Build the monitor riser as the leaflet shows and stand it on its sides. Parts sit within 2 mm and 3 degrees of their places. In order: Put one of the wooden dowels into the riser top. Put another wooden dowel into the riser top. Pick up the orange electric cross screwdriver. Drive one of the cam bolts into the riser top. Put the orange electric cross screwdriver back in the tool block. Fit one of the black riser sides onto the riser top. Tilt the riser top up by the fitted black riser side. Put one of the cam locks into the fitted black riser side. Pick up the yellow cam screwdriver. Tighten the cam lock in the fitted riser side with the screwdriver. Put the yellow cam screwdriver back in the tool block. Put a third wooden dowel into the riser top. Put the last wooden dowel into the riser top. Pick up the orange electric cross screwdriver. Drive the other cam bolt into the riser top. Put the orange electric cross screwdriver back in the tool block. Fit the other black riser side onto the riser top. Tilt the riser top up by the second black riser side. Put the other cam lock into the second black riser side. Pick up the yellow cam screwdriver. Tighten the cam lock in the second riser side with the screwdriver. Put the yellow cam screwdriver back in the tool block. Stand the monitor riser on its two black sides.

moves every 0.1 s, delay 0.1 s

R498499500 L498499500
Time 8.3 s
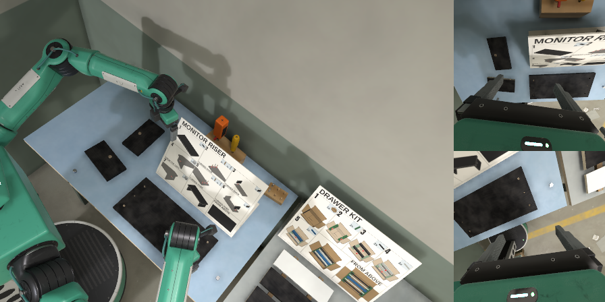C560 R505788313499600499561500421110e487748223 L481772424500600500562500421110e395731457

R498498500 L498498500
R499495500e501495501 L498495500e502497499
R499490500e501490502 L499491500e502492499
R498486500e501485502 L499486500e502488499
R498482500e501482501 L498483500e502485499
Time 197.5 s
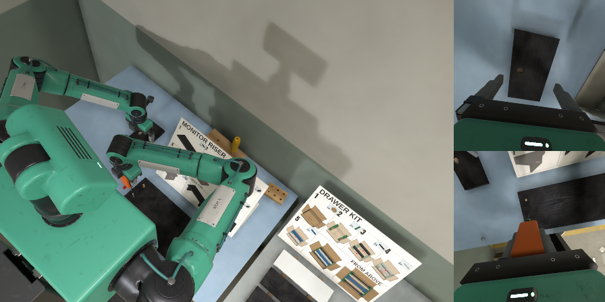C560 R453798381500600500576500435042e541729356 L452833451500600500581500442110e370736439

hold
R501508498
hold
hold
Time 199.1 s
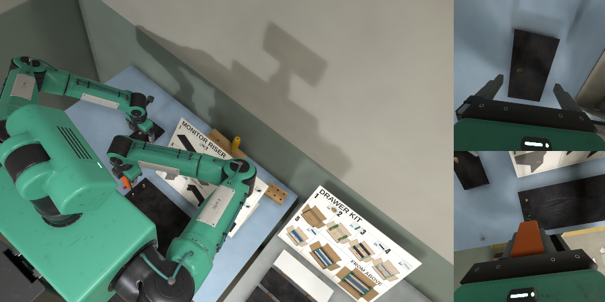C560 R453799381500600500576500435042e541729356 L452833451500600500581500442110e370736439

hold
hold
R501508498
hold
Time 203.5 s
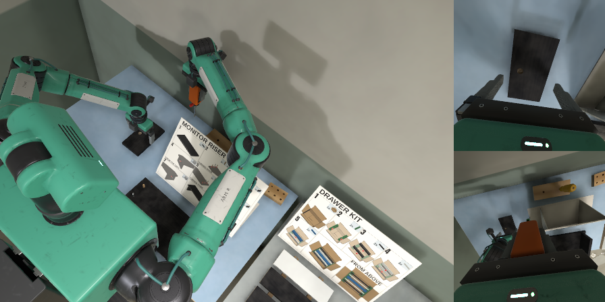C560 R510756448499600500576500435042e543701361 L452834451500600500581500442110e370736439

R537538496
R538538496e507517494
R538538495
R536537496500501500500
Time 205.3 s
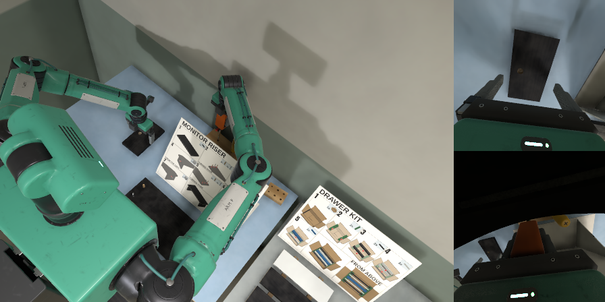C560 R536791446499600499575500434042e548719355 L452834451500600500581500442110e370736439

R500505498
R500504498
R500504498
hold
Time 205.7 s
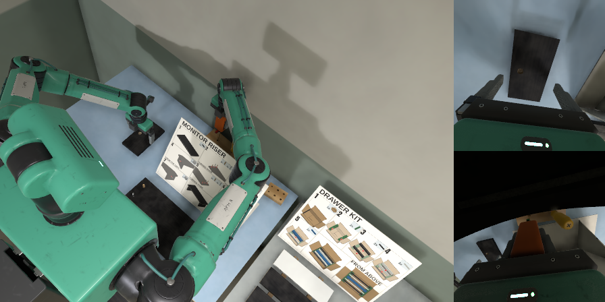C560 R536794446499600499576500434042e547721355 L452834451500600500581500442110e370736439

hold
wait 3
R500498497
hold
hold
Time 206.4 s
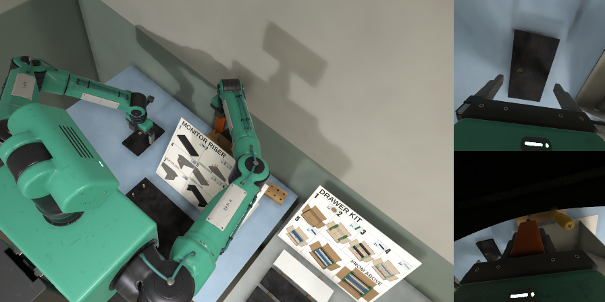C560 R536795446499600499576500434042e547722355 L452834451500600500581500442110e370736439

hold
R500510498 L499505498500501500500
R500522498 L497511498
R499527498e485511504 L497513497500501500500
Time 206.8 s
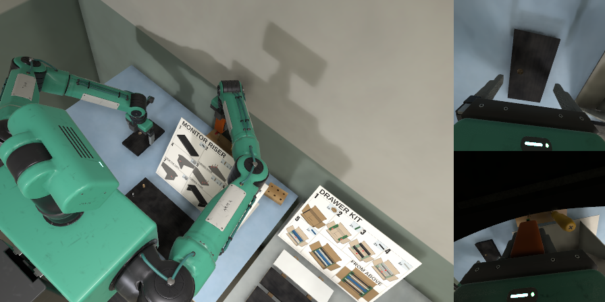C560 R536800446500600499575500434042e545724355 L451836451500600500581500441110e370737438

R499524498 L499510498
R499517497 L499508498
R500511497500500500528 L500506498
L500505498
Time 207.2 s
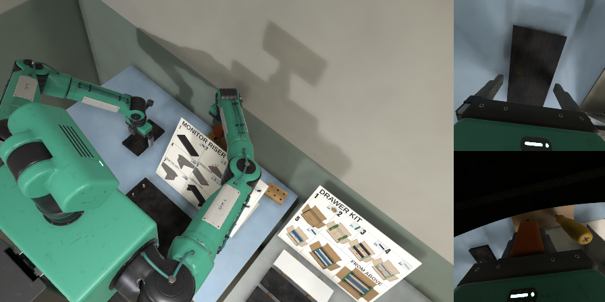C560 R536808446500600500576500434042e542727356 L451840451500600500580500441110e371739438

L500505498
R500499498 L500507499
L500507499500501500460
L500503499500501500460
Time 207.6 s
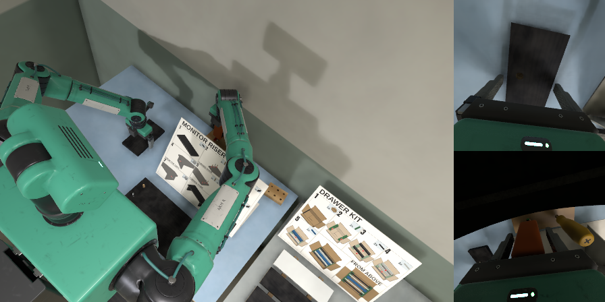C560 R536809446499600499575500434070e541728356 L451844451500600500580500440099e372741437

L500500499501500500460
L500499499501500500490
R500495497 L500496499500500500490
R500476497 L500480499500500500490
R500456498 L500462498
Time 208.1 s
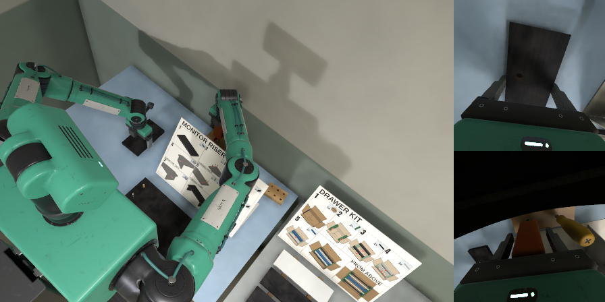C560 R536807446499600499576500434070e543727356 L451843451500600499580500440094e371740438

R500445497 L498454489499500498500e483477505
R498445496500498500500e513472498 L494457478497500495500
R495454491502491502500e518477494 L490467464494501492500
R491464486503482503470 L488477451491501490500
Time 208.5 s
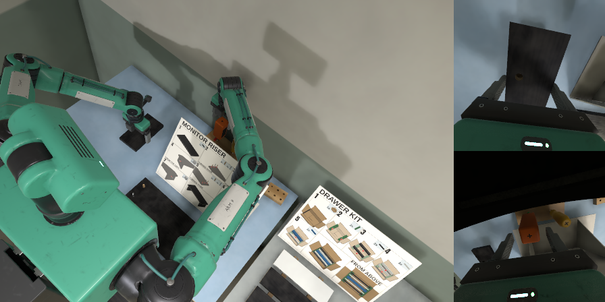C560 R536788446500600500576500435070e549718354 L450827447503600498580496440094e365732438

R487476481505473504500 L490482445489501488500
R484481478507466505500 L495482443489501487500
R482485475509463505500 L502481442488501487500
R482487474510463504500e524500476 L510480442488501486500
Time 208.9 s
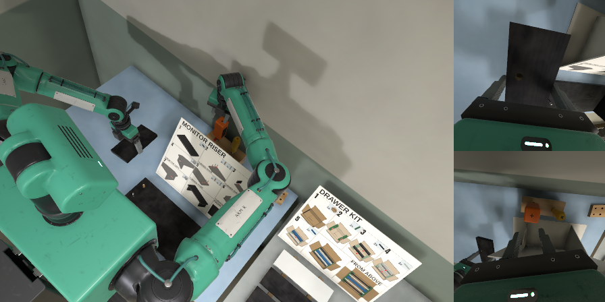C560 R529776438492599507596510474040e564714343 L446818422522596482576472441094e349727433

R482488475510464503500 L519480446488501486500
R482489476511464503500 L527480448488500486500
R481491476512464502500 L534481452489500487500e513515502
R482493475513464501500 L539481455490501487500e519518504
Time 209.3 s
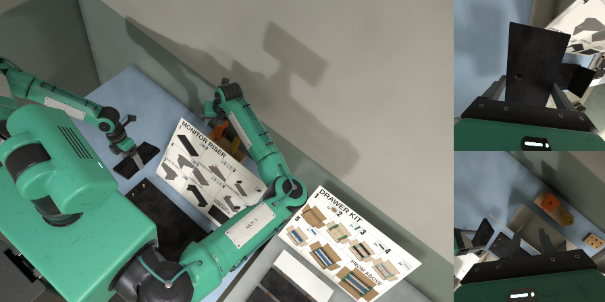C560 R522771428481597516595514529040e573715333 L456810400541585467567448448094e349731432

R482495475514465500500 L541481458490501487500e523521503
R482496476515466499500 L539482462491501488500e523522502
R481498476516466498500 L524488476494500492500
R481501475516466498500 L508495491
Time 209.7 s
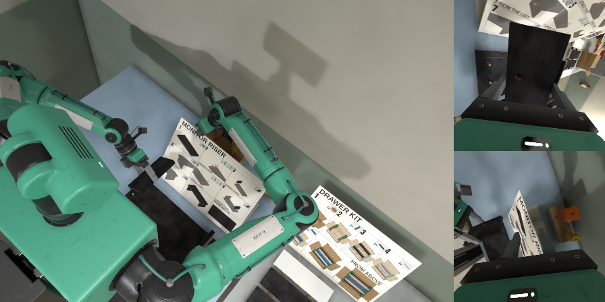C560 R515769419473593523572504569040e578718326 L471804385553573457557432454094e357737433

R481505475517467497500
R482509475519467496500e509512476
R483512476519468495500
R482515476520469495500
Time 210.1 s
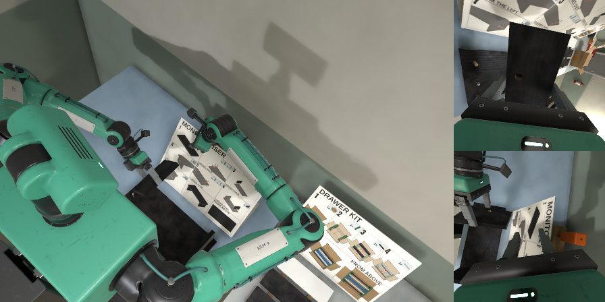C560 R507771409463588531530480593040e582723316 L473803383555570455555429456094e358739432

R482519476521469494500
R482522475522470493500
R482524475523471492500
R482526475523471492500
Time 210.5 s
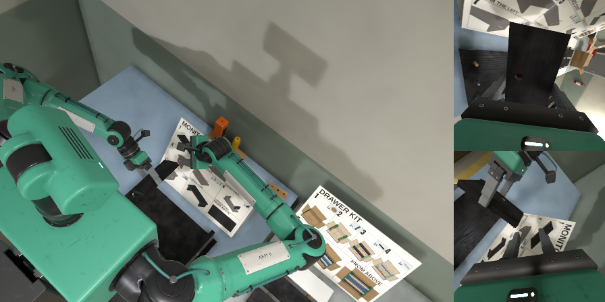C560 R500779399455581538485451586040e584730306 L474803383555571455555429456094e358739432

R482527475524472491500e501513480
R483525477523475491500
R489516485515484494500
hold
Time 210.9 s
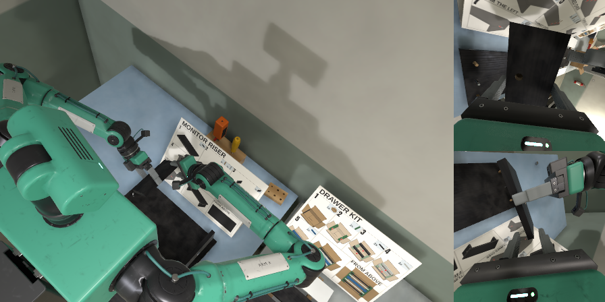C560 R492791388446571545447430547040e585736297 L474803383555571455555429456094e358739432

hold
R500500499
hold
hold
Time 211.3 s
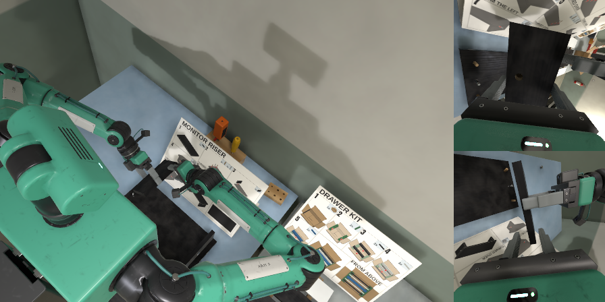C560 R492792387446571545445429545040e585736296 L474803383555571455555429456094e358739432

hold
R499500499
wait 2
R500499499
hold
R496504504500499500500
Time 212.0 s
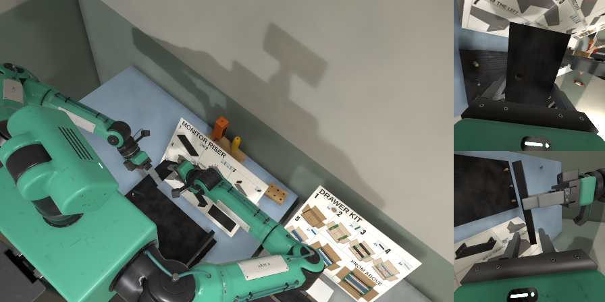C560 R492792387446571545446429545040e585737297 L474803383555571455555429456094e358739432

R489513514
R484520520500499500500
R481522519
R481523517
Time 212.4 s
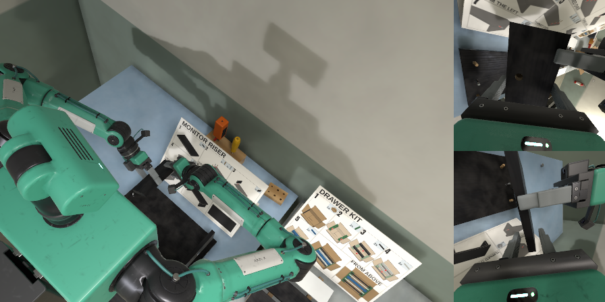C560 R486800395445571544445430545040e579742305 L474803384555571455555429456094e358739432

R480524515
R484521512
R488516508
R493508505
